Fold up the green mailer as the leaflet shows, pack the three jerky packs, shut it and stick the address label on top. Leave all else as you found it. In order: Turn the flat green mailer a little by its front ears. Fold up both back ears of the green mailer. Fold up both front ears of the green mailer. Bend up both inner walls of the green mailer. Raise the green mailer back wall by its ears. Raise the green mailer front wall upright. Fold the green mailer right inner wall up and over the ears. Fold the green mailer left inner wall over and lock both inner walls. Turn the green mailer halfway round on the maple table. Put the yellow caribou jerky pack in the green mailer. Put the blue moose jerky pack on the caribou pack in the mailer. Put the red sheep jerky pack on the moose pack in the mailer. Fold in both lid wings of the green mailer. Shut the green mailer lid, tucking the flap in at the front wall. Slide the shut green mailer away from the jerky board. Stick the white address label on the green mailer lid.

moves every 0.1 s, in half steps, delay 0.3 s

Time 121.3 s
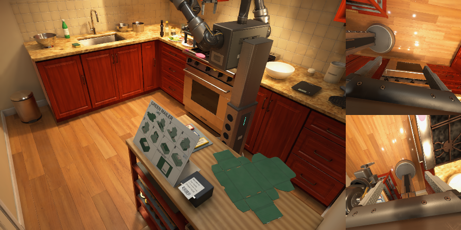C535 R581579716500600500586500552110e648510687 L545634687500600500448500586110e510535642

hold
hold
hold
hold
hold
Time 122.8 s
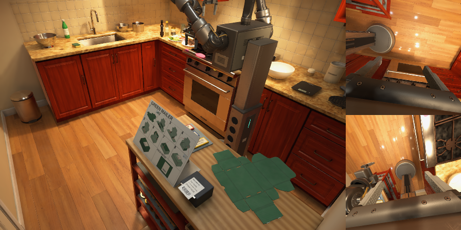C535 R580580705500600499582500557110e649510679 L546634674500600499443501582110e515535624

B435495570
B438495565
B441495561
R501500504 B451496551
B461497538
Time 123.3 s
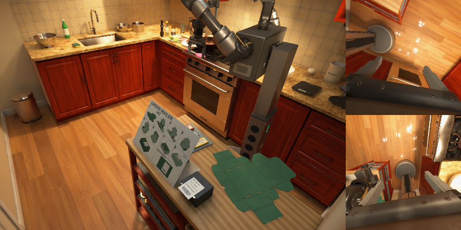C535 R579579657500600500564500577110e653510651 L555633618500600500423500564110e540535559

B472498526
R496504513 L494504511 B485498512
B496498504
L494502511 B501498506
B501499516
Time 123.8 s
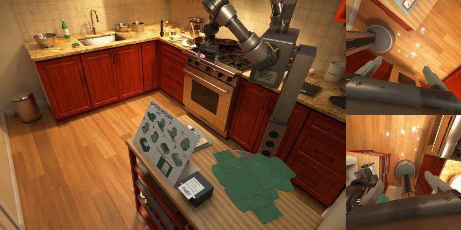C535 R585579632500600501551500586110e658510639 L567633589500600501414499551110e557535534

B501499525
L503498490 B502499532
L503498490 B502499538
B502499545
R497502503 B503499551
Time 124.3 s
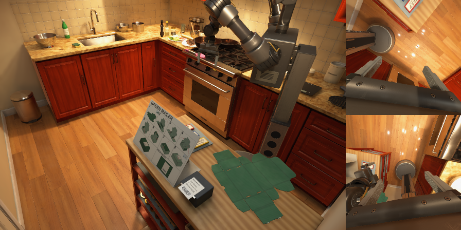C535 R582580630500600500547500588110e656510638 L566634587500600500412500548110e560535529

B503499556
B503499563
L502500494 B504499568
R502498492 B504499571
B504499576
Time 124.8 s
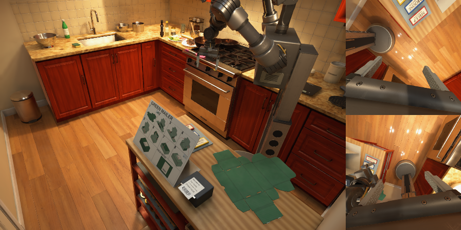C535 R572579613500600500532500595110e643510634 L563633568500600500405500532110e566535511

B504499581
B505499583
B505499586
B505499589
B505499590
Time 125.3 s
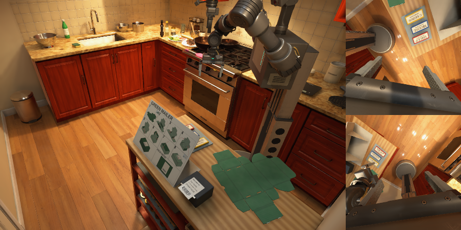C535 R561579584500600500506500600110e624510623 L565634538500600500400500507110e582535484

B505499588
B505499589
B505499588
B505499586
B505498585
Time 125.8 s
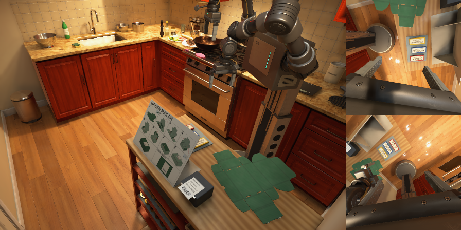C535 R559579548500600500475500597110e606510605 L576634506500600500403500476110e610535459

B505498581
B505498578
B505498573
B505498568
B504498563
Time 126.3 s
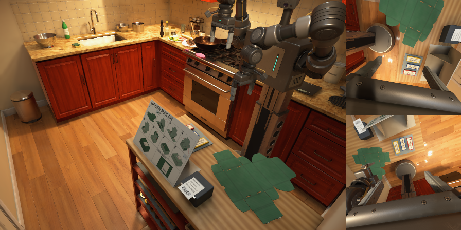C535 R569579511500600500445500583110e595510578 L599634477500600500416500445110e649535443

B504498557
B504498550
B503498544
L497500501 B502498537
R499500504 B502498529
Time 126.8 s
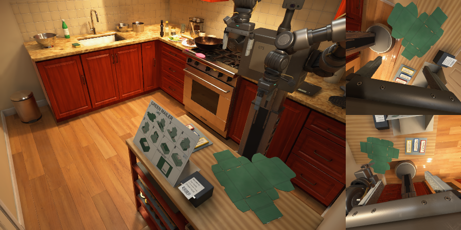C535 R581579490500600500429500570110e593510563 L618634463500600500430500429110e671535441

B502498521
B501498514
L496500501 B500498506
R497500501
hold
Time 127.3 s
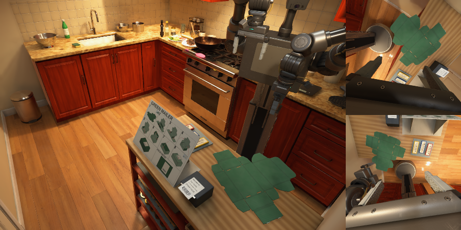C535 R590579479500600500420500560110e592510553 L631634457500600500439500420110e685536441

hold
hold
hold
B500500500
B506500500
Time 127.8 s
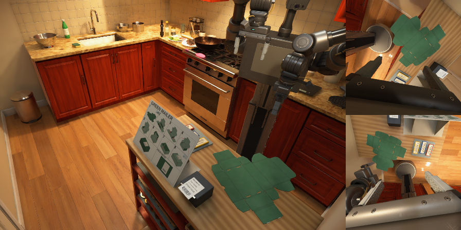C535 R591579478500600500420500560110e592510552 L631634456500600500440500420110e686536442

B517500500
B524500504
B520500510
hold
hold
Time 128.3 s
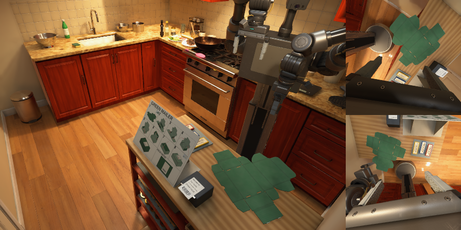C535 R589579478500600500421500561110e590510551 L629633455499600500439499421110e682536439

hold
hold
hold
hold
hold
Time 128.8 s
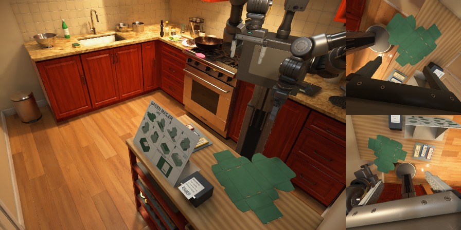C535 R586580470500600501419500559110e587510545 L627634448500600500441500419110e682536435

hold
hold
hold
R501500504499520502460 L499506496497502501460
R492506498499540502460 L489520482497504501460
